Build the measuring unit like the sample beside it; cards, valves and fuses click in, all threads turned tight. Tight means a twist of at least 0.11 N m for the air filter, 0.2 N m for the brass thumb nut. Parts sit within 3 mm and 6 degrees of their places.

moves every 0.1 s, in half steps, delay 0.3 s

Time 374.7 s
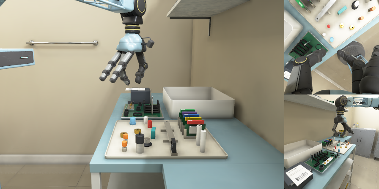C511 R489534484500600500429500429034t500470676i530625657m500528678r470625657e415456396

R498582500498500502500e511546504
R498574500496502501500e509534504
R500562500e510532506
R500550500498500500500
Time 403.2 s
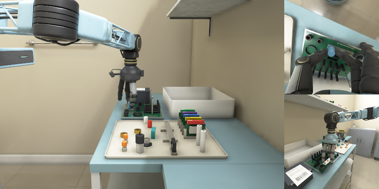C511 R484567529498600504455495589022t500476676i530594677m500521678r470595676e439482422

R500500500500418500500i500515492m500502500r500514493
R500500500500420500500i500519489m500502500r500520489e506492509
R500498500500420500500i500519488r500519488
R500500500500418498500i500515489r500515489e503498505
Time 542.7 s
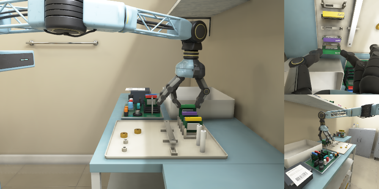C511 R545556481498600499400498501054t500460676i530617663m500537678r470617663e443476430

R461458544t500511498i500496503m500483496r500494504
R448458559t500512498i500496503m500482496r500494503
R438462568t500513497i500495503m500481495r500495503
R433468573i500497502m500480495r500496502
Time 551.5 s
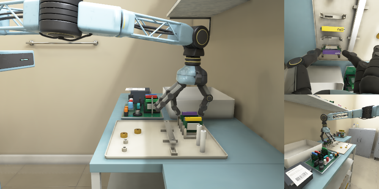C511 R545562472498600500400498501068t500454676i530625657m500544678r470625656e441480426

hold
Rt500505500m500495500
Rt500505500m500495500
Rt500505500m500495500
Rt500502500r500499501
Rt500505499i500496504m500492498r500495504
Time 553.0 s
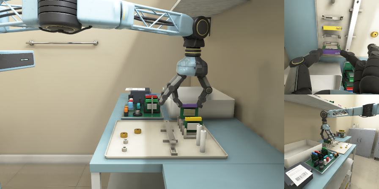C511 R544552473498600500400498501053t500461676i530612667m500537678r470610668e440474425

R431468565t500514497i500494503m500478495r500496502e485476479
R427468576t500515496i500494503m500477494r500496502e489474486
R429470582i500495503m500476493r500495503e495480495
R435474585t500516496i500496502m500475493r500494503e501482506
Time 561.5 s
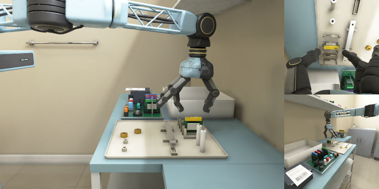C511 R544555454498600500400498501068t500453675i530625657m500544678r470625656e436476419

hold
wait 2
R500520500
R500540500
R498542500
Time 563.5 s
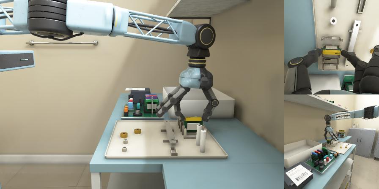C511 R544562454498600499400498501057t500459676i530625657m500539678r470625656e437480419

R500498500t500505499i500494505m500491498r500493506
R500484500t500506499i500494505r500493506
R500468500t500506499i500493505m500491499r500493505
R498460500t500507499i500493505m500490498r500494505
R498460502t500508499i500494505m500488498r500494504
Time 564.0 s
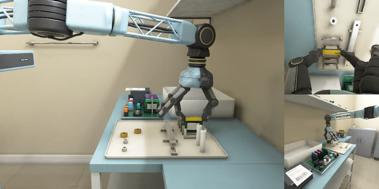C511 R544562454498600499400498501055t500459676i530620661m500537678r470620661e437480419

R497462507t500509499i500495504m500487498r500494504
R491464516t500510498i500495503m500486497
R481466535t500511498i500498501m500484497r500496503e497486497
R474468555t500512498i500497501m500483496r500495503e497488497
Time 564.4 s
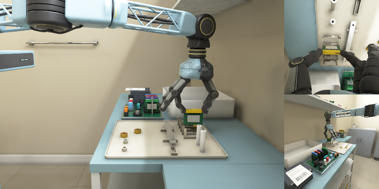C511 R544552455498600500400498501054t500460676i530612667m500537678r470611668e436474418

R466470576i500495503m500482496r500495503
R459470588t500513497i500494503m500480495
R454474595t500514497i500495503m500479495r500496502
R454474597500500502500t500515496i500495503m500478494r500495502
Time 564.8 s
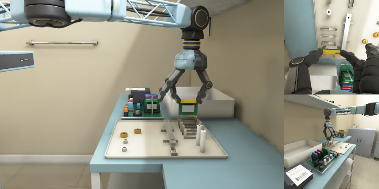C511 R539546466499600499400499501053t500461676i530607670m500537678r470606671e435471417

R455476599i500496502m500477494r500495502e513486522
R453480599500500502500t500516496i500495502m500475493r500496502e511490520
R453484599t500516496i500496502r500496502e514488525
R453488599e517488531
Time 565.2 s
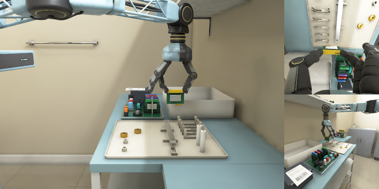C511 R529540487499600499400499501052t500461676i530600674m500537678r470600673e437466420

R453492599i500498501r500497502e518490533
R453498599500500500500e521494538
R456510592e521506536
R460524583
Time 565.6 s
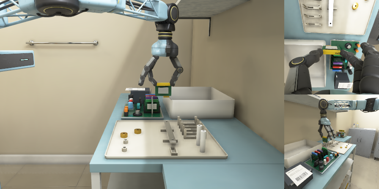C511 R520538505498600499400498501052t500461676i530597675m500537678r470597675e439464424

R472542558500500502500
R485554532
R495554513
R498544502
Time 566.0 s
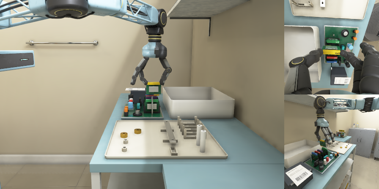C511 R511543525498600498400498502052t500461676i530596676m500537678r470595676e444465434

R500524498
R500508500
R500500500
hold
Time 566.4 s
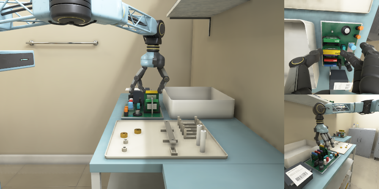C511 R510552527498600498400498502052t500461676i530596676m500537678r470595676e445469435

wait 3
R500502500
R502504498
R502506498
R500508500
R498516500e502518502
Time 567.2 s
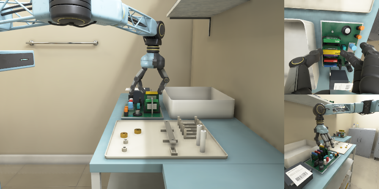C511 R510552527498600498400498502052t500461676i530596676m500537678r470595676e445470435

R498524500
R500528500
R500524500
R500518500
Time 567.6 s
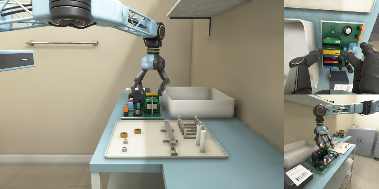C511 R511554527498600498400498502052t500461676i530596676m500537678r470595676e445471435

hold
R500502500
hold
hold
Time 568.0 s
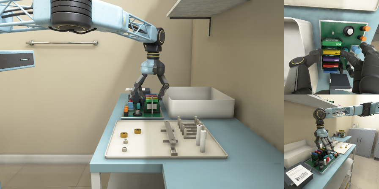C511 R511560527498600498400498502052t500461676i530596676m500537678r470595676e446474435

R500508500t500520495m500470491r500501499
R500516500t500530491i500501500m500455482r500502499
R500520500t500532489m500451479r500501499
R500526500t500532489i500499500
R500526500t500532489r500499500
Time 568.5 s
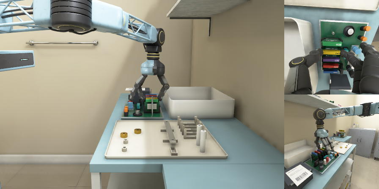C511 R511560527498600499400498502051t500462675i530596676m500537678r470596676e446475435

R500524500
R500516500500500500500
R500506500
R500500498
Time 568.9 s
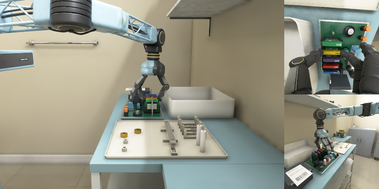C511 R511560527498600499400498502051t500463675i530595676m500537677r470595676e446475435

R500496498
R500494500
hold
hold
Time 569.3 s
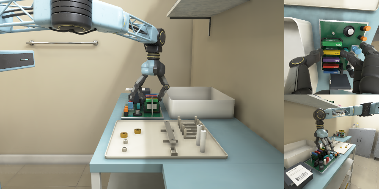C511 R511560527497600499400497502051t500462675i530595676m500536678r470595676e446475435

R500498500500498500500t500517496m500473493
R500498500500496500500t500499500m500499500
Rm500501500
hold
Rt500500499
Rt500499500i500502499m500500499r500502499
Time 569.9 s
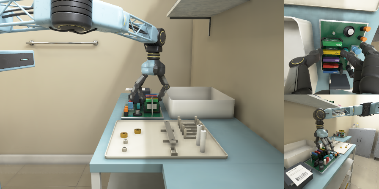C511 R511560527497600499400497500055t500460675i530595676m500539678r470595676e446474435

R500500500500502500500t500495500i500504498m500504500r500504498
R500496500500504500500t500494501i500516492r500514492
R500492500i500520488r500517490
R500486500t500498500i500516490r500520487
R500476500i500513490r500515490
R500466498i500509493r500511492e497490495
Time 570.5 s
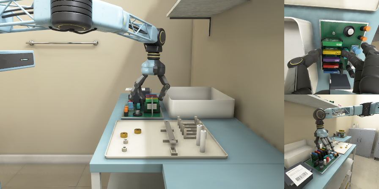C511 R511559527497600499400497502063t500456676i530605671m500542678r470604671e446474435

R503462487i500507495
R510464471i500504497
R517468449r500501499
R523476429r500501499
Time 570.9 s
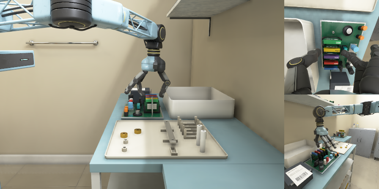C511 R511555527497600499400497502065t500455675i530620660m500543678r470622659e446472435

R531482413
R535486404500500502500e476498458
R536492399e476506458
R536496399e477504462
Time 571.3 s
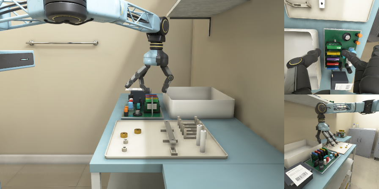C511 R515547514497600499400497502065t500455675i530624657m500543678r470624657e441467427

R537498401e478502466
R534498400500500500500e481504470
R536500399e484504475
R536504399e484506477
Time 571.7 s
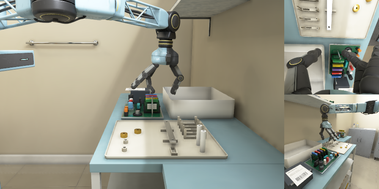C511 R523546493496600499400496502065t500455675i530624657m500543678r470625657e436469419

R535506402
R534506400
R536510399500500500500
R537512401
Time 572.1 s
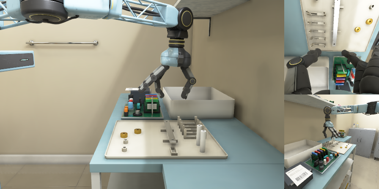C511 R530546471496600500400496501065t500455675i530624657m500543678r470625657e433470414

R534516406498500500500
R529516413
R528518426
R525520439e506520507
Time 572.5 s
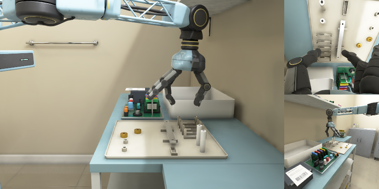C511 R537548452495600500400495501065t500455675i530624657m500543678r470625657e432471413

R516524455
R510526471
R505516487
hold
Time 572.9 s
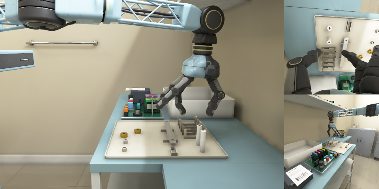C511 R543552434495600500400495501065t500455675i530624657m500543678r470625657e434476414

R500500500500500500500
hold
hold
hold
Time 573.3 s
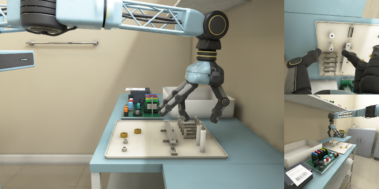C511 R544555431495600500400495501065t500455675i530624657m500543678r470625657e434477415

hold
Rt500503500m500496500
R500502500t500507500m500493500
R500504500t500510501m500490500
R500506500t500511500m500489500
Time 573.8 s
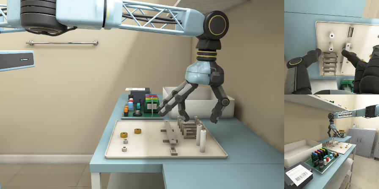C511 R544555431495600500400495501064t500455675i530624657m500542678r470625657e434477415

R500506500t500512500m500489500
R500506500t500504500m500498500
R500506500t500501500i500499501m500498500r500498502
R500508500t500501500i500500499m500498500r500501500
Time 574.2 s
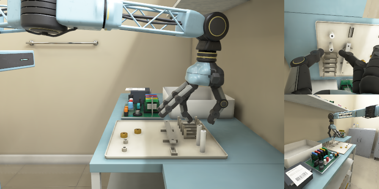C511 R544557431495600500400495501040t500467676i530624657m500530678r470625657e434478415

R498506500t500505500m500495500
R498508500i500501499m500495500
R500512500t500501500m500499500
R500518500t500501500i500499501m500498500r500499501
